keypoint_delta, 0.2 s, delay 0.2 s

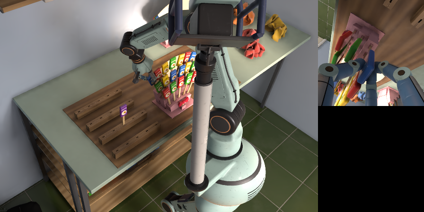R 20 1015 1138, 34 91 25, -67 5 74, 6, tips 0 -19 146, 5 4 146, -6 4 145. Base. Camera 1242, 4 73 69, 100 -6 0

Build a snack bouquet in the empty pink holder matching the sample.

R500501500524498474477501526t500490500i521511501m480511502 B500500500
